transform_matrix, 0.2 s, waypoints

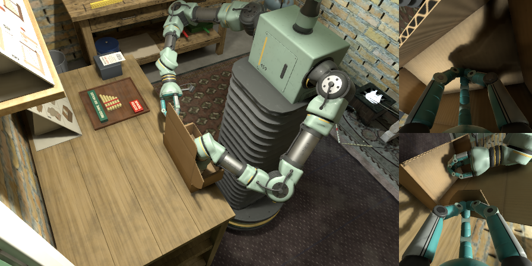R 441 -128 955, 28 83 -47, 72 14 68, 0, tips 0 -5 146, 5 4 146, -5 4 147. L 432 38 817, -1 -26 -96, 4 96 -26, 0, tips 0 3 145, 6 -5 146, -5 -5 147. Base. Camera 791 547 1860, -36 -49 -79, -86 50 7
right matrix: -0.630 0.723 0.283 0.441 0.535 0.140 0.833 -0.128 0.563 0.677 -0.475 0.955; gripper: 0.000; thumb: 0.000 -0.005 0.146; index: 0.005 0.004 0.146; middle: -0.005 0.004 0.147
left matrix: -0.999 0.044 -0.006 0.432 0.045 0.964 -0.263 0.038 -0.006 -0.263 -0.965 0.817; gripper: 0.000; thumb: 0.000 0.003 0.145; index: 0.006 -0.005 0.146; middle: -0.005 -0.005 0.147
base: 0.000 0.000 0.000

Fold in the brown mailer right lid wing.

right matrix: -0.541 0.734 0.410 0.443 0.623 0.022 0.782 -0.107 0.565 0.679 -0.469 0.956; thumb: 0.000 -0.004 0.144; index: 0.003 0.003 0.144; middle: -0.001 0.002 0.144
left matrix: -0.999 0.043 -0.013 0.430 0.045 0.966 -0.255 0.038 0.001 -0.256 -0.967 0.809; gripper: 0.033; thumb: 0.000 -0.018 0.131; index: -0.024 0.014 0.121; middle: 0.024 0.014 0.120
base: 0.000 0.000 -0.001
